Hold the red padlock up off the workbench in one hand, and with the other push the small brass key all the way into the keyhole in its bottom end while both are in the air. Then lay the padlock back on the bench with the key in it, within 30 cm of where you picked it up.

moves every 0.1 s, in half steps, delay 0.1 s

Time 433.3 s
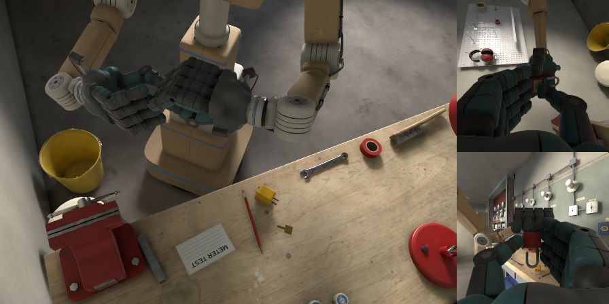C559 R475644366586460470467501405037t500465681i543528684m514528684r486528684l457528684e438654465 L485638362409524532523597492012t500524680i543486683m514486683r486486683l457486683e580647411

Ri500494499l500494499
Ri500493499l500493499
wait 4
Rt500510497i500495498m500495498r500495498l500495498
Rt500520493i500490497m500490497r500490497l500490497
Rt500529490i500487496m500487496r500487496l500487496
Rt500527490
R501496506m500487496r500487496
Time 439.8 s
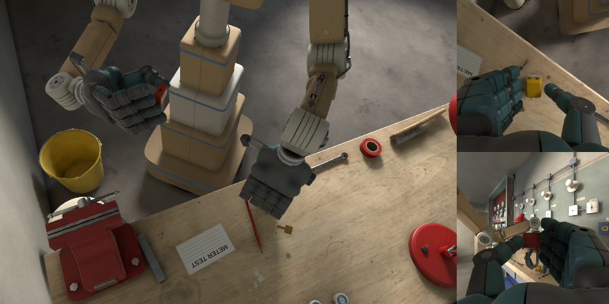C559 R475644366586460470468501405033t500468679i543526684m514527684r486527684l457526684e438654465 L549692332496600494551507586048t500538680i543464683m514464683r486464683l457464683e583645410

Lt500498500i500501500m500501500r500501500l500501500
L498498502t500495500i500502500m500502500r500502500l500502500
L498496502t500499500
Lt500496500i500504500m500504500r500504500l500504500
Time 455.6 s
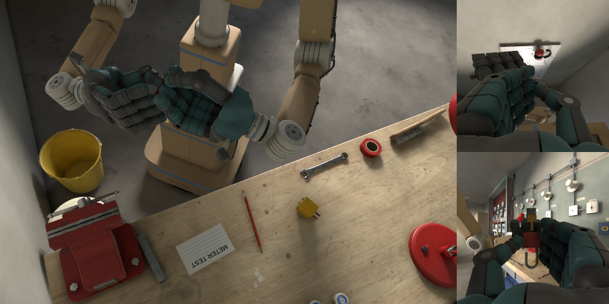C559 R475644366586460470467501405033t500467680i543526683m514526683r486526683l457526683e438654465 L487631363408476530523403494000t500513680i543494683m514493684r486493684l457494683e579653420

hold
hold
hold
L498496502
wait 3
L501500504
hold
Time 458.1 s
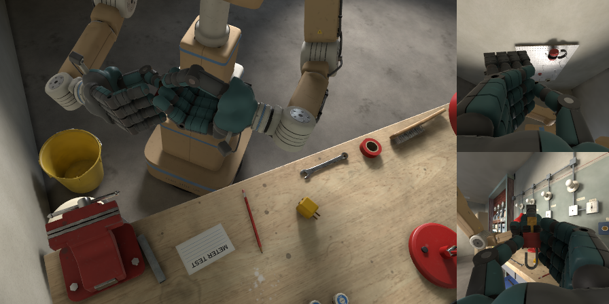C559 R475644366586460470468501405032t500467680i543525683m514525683r486525683l457525683e438654465 L486632363405497531503400500000t500513680i543494684m514493684r486493684l457494683e582651417

hold
L498498502502500500500
L498498502504500497500
L496500501506500497500
L496500501508500497500
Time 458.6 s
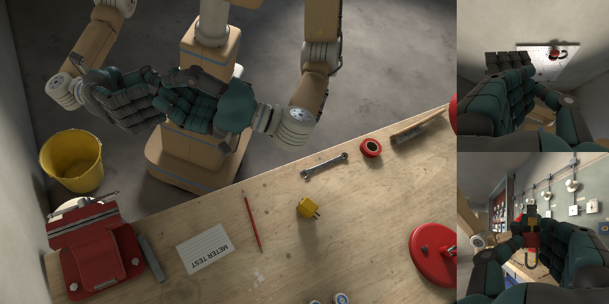C559 R475644366586460470468501405032t500467680i543525683m514525683r486525683l457525683e438654465 L486632363405497531502400498000t500513680i543494684m514494684r486494684l457494683e582651417

L496500501506500499500
L498498500504500499500
Lt500483491i500506496m500506496r500506496l500506496
Lt500497497i500496499m500496499r500496499l500496499
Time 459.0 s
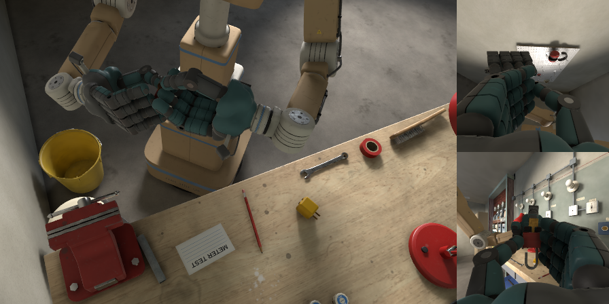C559 R475644366586460470468501405032t500467680i543525683m514525683r486525683l457525683e438654465 L486632362405497531501400493000t500513680i543494684m514494684r486494684l457494683e581651417

Lt500507500i500489500m500492499r500492499l500489500
Lt500510501i500489500m500490500r500490500l500489500
Lt500511502m500490501r500490501
Lt500507502r500494501
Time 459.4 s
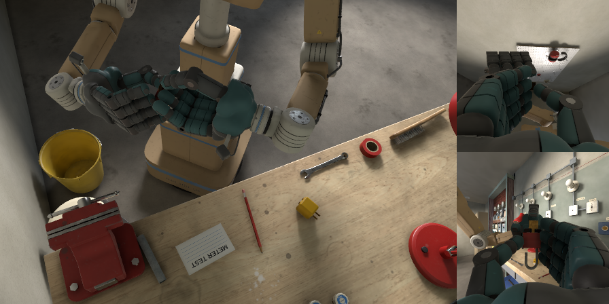C559 R475644366586460470468501405032t500467680i543525683m514525683r486525683l457525683e438654465 L486632362405497531501400493005t500517679i543486683m514486683r486486683l457486683e581650417

Lt500503501m500494501
Lm500494501r500498501l500498501
Li500498501
L501498504m500494502
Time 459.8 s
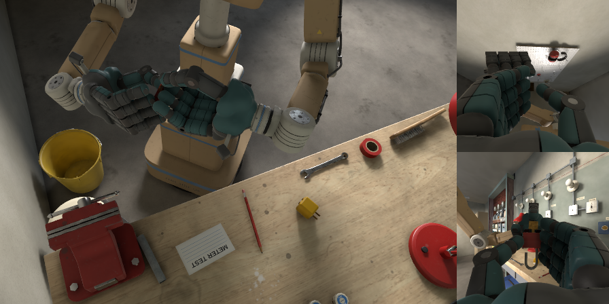C559 R475644366586460470467501405032t500467680i543525683m514525683r486525683l457525683e438654465 L486632362405497531502400494012t500521680i543484683m514484683r486484683l457484683e581650417

L504496501
L506496501502500498500m500493502
L508494501499500494500
L506490503494500489500
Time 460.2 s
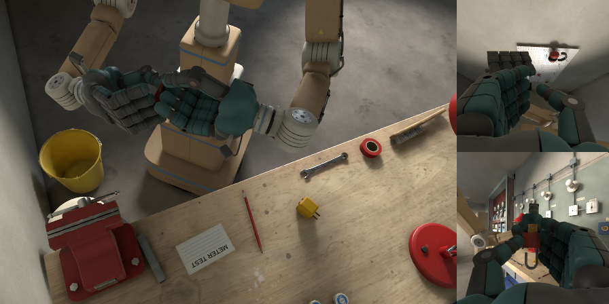C559 R475644366586460470468501405032t500467680i543525683m514525683r486525683l457525683e438654465 L487632361405498530500400493013t500521680i543482684m514482684r486482684l457482684e583650416

L501486504486502476500m500498500
L493484507481502462500m500499500
L489482508480500456500m500501500
L491482507479500454500
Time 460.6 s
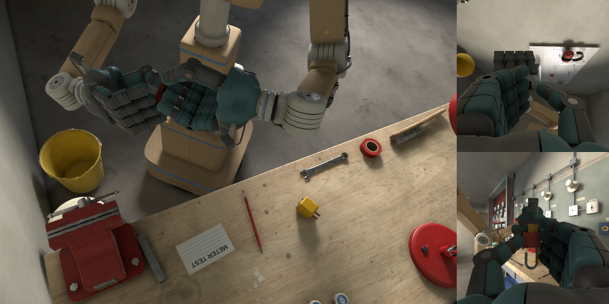C559 R475644366586460470468501405032t500467680i543525683m514525683r486525683l457525683e438654465 L487630362407521530479402504014t500521680i543481684m514481684r486481684l457481684e585646412

L491484507481502454500
L491484505484502456500
L491486505487500461500
L493488505490500471500
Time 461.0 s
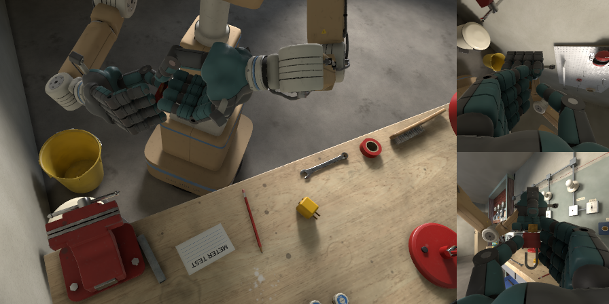C559 R475644366586460470468501405032t500467680i543525683m514525683r486525683l457525683e438654465 L485628362420554526448416516013t500521680i543482684m514482684r486482684l457482684e578640402

L497492505496500484500
L499496504
hold
hold
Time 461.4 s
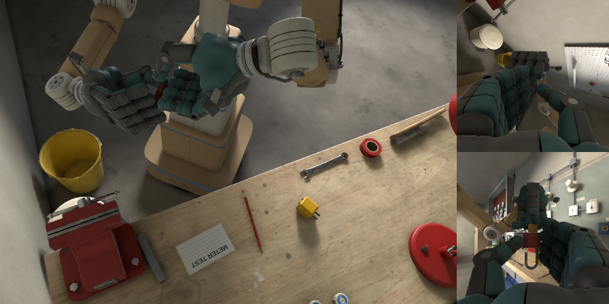C559 R475644366586460470468501405032t500467680i543525683m514525683r486525683l457525683e438654465 L485627362426563524439422518013t500521680i543482684m514482684r486482684l457482684e573637398

R499496504501500506500 L501498504
R497496505504500512500 L501500504t500501500i500499500m500499500r500499500l500499500
R495494505504500516500 L503502504500500502500
R495494507507500519500 L504504501t500502500
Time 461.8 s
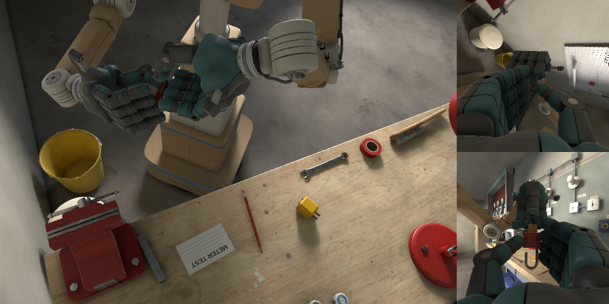C559 R475644366589465469467501405032t500467680i543525683m514525683r486525683l457525683e437654466 L485628362426563524440422518014t500521680i543482684m514482684r486482684l457482684e573638398

R495494507507500521500 L504506501500500502500i500499500m500499500r500499500l500499500
R495496505508500525500 L505506503501500504500t500502500i500498500m500498500r500498500l500498500
R495494505508500527500 L505508503501500504500
R495492505508500529500 L506508501501500504500t500502500
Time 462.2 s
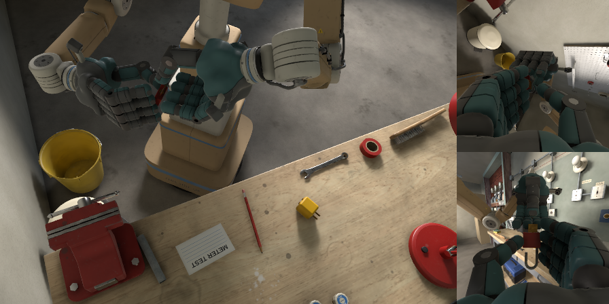C559 R474644366593484468467501405032t500467680i543525683m514525683r486525683l457525683e434655468 L486630362424561524442421518017t500523680i543480684m514480684r486480684l457480684e575639400

R495492505508500529500 L506508501501500504500
R497492505510498529500 L505508503501500504500t500502500i500498500m500498500r500498500l500498500
R497494505510498531500 L505508503501500504500
R497492505508500531500 L504508501503500504500t500502500
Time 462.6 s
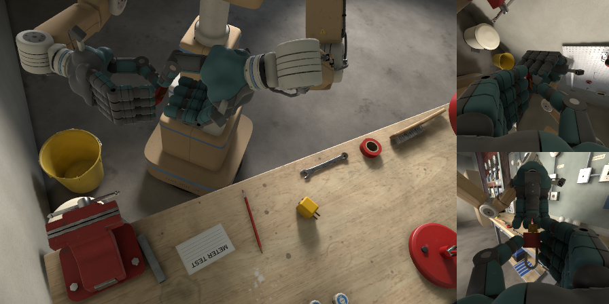C559 R473643367594507468468500405032t500467680i543525683m514525683r486525683l457525683e431654467 L488632362423558525444419517020t500524681i543479684m514479684r486479684l457479684e578640402

R497492505508500531500 L504508501503500504500
R499492504510500529500 L505508503501500504500t500502500i500499500m500499500r500499500l500499500
R499492504508500527500 L505506503
R499492504508500525500 L505506503500500502500i500499500m500499500r500499500l500499500
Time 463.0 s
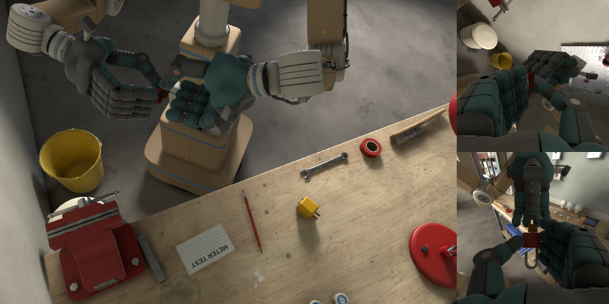C559 R472643367590531469468500405032t500467680i543525683m514525683r486525683l457525683e430651464 L489635362421556526447417516023t500526681i543477684m514477684r486477684l457477684e580641403

R499492504507498523500 L504504501501500504500
R500492502507498521500 L502504502
R500494502504500518500 L502502502500498502500
R499494504504500514500 L501502504
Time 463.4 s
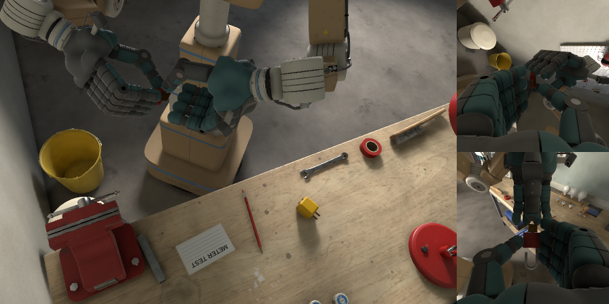C559 R472642367583548472468499405032t500467680i543525683m514525683r486525683l457525683e430649458 L490636361420554526448416516024t500527681i543477684m514477684r486477684l457477684e581642405

L501498504500500500500
L499496504
hold
hold
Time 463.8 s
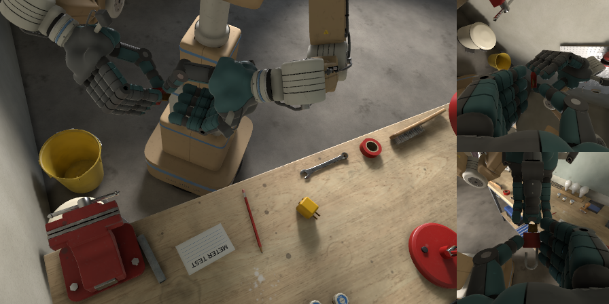C559 R472642367581552472468499405032t500467680i543525683m514525683r486525683l457525683e431648457 L490637362420554526449416515024t500527681i543477684m514477684r486477684l457477684e582642405

R500498502497500492500 L497494505
R501498504494500485500 L497492505500500498500
R497500505493500481500 L495490505
R497500505493500477500 L495488505497500496500t500499500i500501500m500501500r500501500l500501500
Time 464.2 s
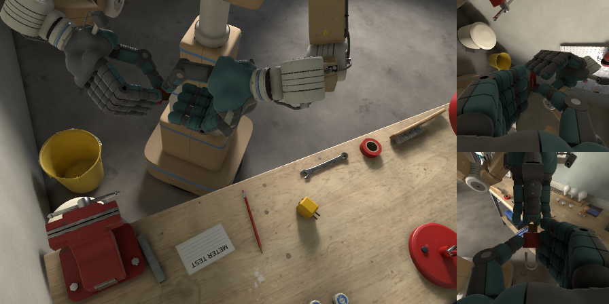C559 R472642367584545471468499405032t500467680i543525683m514525683r486525683l457525683e431649458 L490636362420554526448416515024t500527681i543477684m514477684r486477684l457477684e581642405

R501500504492500473500 L495488505
R501502504490500471500 L495488505499500496500
R500502502490500469500 L495488505499500496500t500498500i500501500m500501500r500501500l500501500
R500502502489502467500 L495486505497500496500t500499500
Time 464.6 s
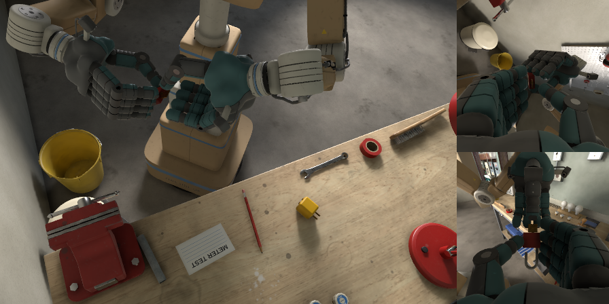C559 R472643367592525469468499405032t500467680i543525683m514525683r486525683l457525683e429651463 L489634362421556525446417516023t500526681i543477684m514477684r486477684l457477684e580641404

R502500502489502467500 L495484505497500496500t500496499i500502499m500502499r500502499l500502499
R505500503489500467500 L495484505499500496500t500498500i500502500m500502500r500502500l500502500
R504500501489500467500 L495484505499500496500t500495498i500502499m500502499r500502499l500502499
R504500501489500467500 L493484505497500496500t500498500i500502500m500502500r500502500l500502500
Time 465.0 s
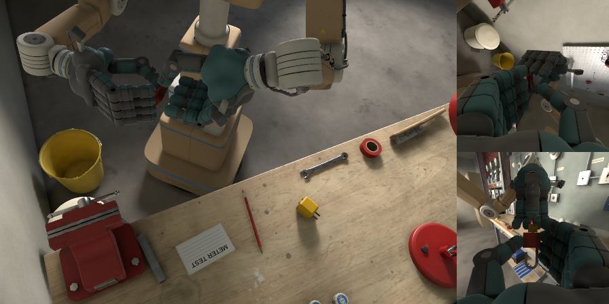C559 R473643367595499468468500405032t500467680i543525683m514525683r486525683l457525683e431654467 L488632362423559525443419517019t500524680i543479683m514479683r486479683l457479683e578640402

R504500501490500469500 L493484505497500496500t500495498
R504500501492502471500 L493486505499500496500t500499500
R505498503492502473500 L495488505499500496500t500496499i500502500m500502500r500502500l500502500
R505498503492500475500 L495488505497500496500t500500501
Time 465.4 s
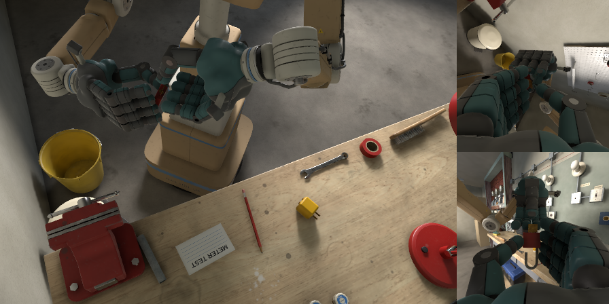C559 R474644366591475468467501406032t500467680i543525683m514525683r486525683l457525683e435655467 L486629363425562524441421517015t500521679i543480683m514480683r486480683l457480683e575639400

R504496501493500479500 L495488505t500498500
R502496502494500485500 L495490505500500498500t500501501
R501496504497500492500 L499498504
R501496504 L499504504
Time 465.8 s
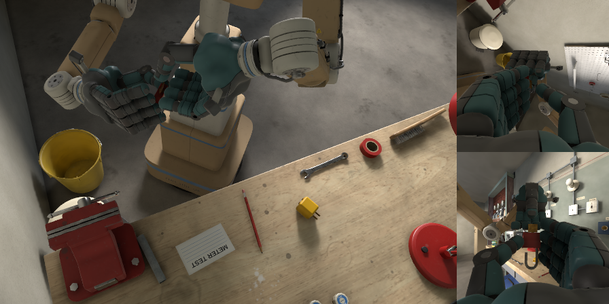C559 R475644366587460470467501406032t500467680i543525683m514525683r486525683l457525683e438654465 L485628363426563523440422518012t500520680i543482683m514482683r486482683l457482683e573638399

L499508504
L499510504
L499510504
L499510504
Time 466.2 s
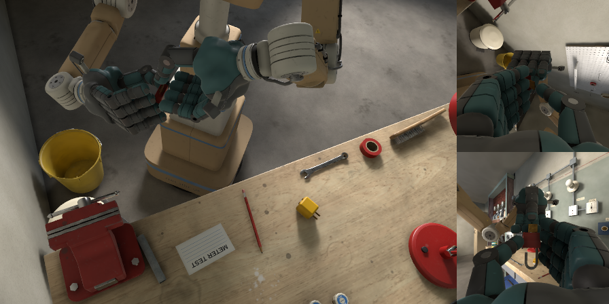C559 R475644366586460470467501406032t500467680i543525683m514525683r486525683l457525683e438654465 L485630363426563523440422518013t500521680i543482683m514482683r486482683l457482683e573639400

L499508504
L499506504
R499494504500500498500 L499506504
L499506504
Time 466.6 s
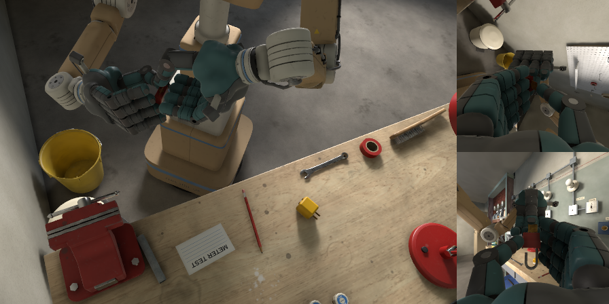C559 R475644366587460469467501406032t500467680i543525683m514525683r486525683l457525683e438654465 L485632363426563524440422518014t500522680i543482683m514482683r486482683l457482683e573640401

L499506504500500498500
hold
hold
L500496502
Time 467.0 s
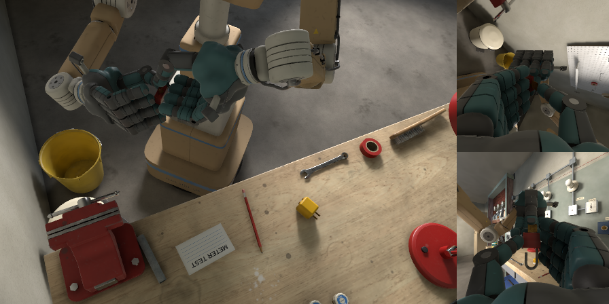C559 R475644366586460469467501406032t500467680i543525683m514525683r486525683l457525683e438654465 L485633363426563524440422518016t500523681i543482683m514482683r486482683l457482683e573641402

L502490502
L505484503500500500500t500497499
L508482503501500504500t500500499i500496500m500496500r500496500l500496500
L526486496502502514500t500507500i500490500m500490500r500490500l500490500
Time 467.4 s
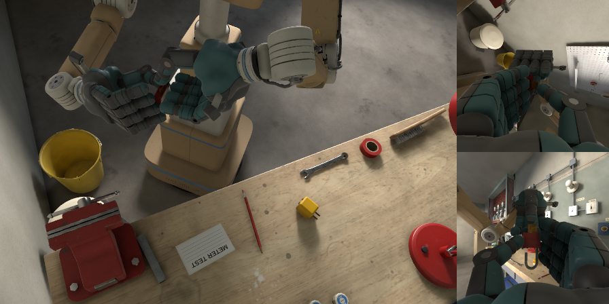C559 R475643366586459470467501406032t500467680i543525683m514525683r486525683l457525683e438654465 L486631363426563524440422518014t500522680i543482683m514482683r486482683l457482683e573640401

L543494488499504524500t500514500i500485500m500485500r500485500l500485500
L543500488478514531500t500517500i500485500m500485500r500485500l500485500
L529500494454524535500t500513500
L518502499438530535500
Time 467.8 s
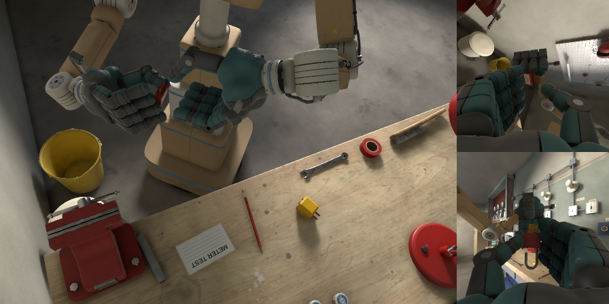C559 R475643366586460469467501406032t500467680i543525683m514525683r486525683l457525683e438654465 L494630361417550524458415531040t500533680i543467683m514467683r486467683l457467683e587639403

L512502500432532536500
L510500499428532536500
L512502498428532536500
L512502498428532536500
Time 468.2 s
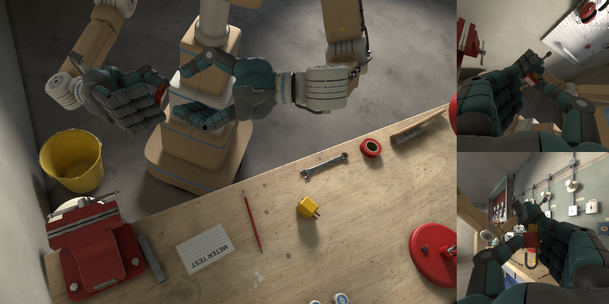C559 R475644366586460470467501406032t500467680i543525683m514525683r486525683l457525683e438654465 L496631360410539522492437578049t500539680i543464683m514464683r486464683l457464683e595640408

L512502498428532534500
L510502499428532534500
L508502499428532532500
L502500502425528529500
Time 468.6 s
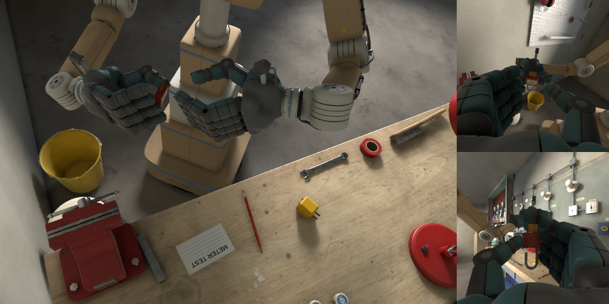C559 R475643366586460469467501406032t500467680i543525683m514525683r486525683l457525683e438654465 L499632359408527527525489596049t500539680i543464683m514464683r486464683l457464683e597641411

L495498505421524527500
L491498507421522525500
L493498505421522525500
L493498505421522525500
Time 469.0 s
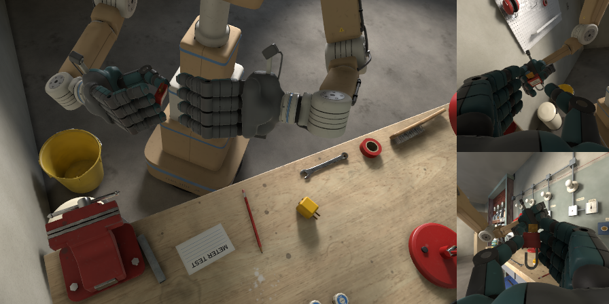C559 R475643366586460469467501406032t500467680i543525683m514525683r486525683l457525683e438654465 L499632359408525529538550578049t500539680i543464683m514464683r486464683l457464683e595641410

L493498505421520525500
L491498505421520525500
L493500505422520523500
L493498505430518520500
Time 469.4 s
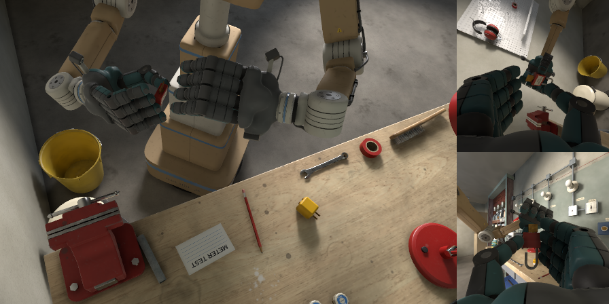C559 R475644366586460469467501406032t500467680i543525683m514525683r486525683l457525683e438654465 L497632359408525529533590528049t500539680i543464683m514464683r486464683l457464683e594642411

L495496505444514518500
L497496505467508511500
L499498504
hold
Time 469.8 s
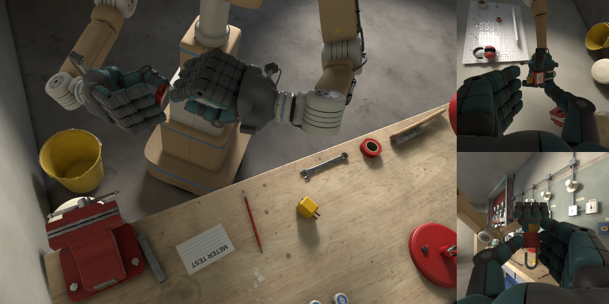C559 R475644366586460469467501406032t500467680i543525683m514525683r486525683l457525683e438654465 L496633360408525529524597493049t500539680i543464683m514464683r486464683l457464683e593643411

L499498504500500500500
hold
hold
L489498506502500500500
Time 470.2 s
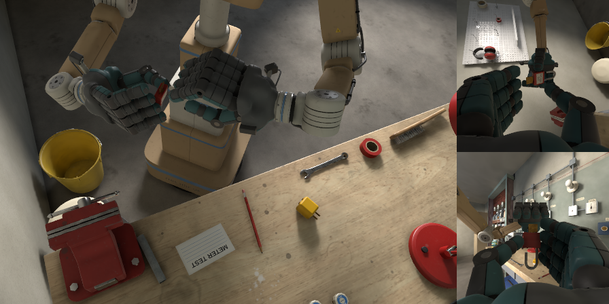C559 R475644366586460469467501406032t500467680i543525683m514525683r486525683l457525683e438654465 L496633360408525529524597493049t500539680i543464683m514464683r486464683l457464683e593643411

L477502509502498502500
L463506511505498503500
L454508515505498505500
L458508514503498504500
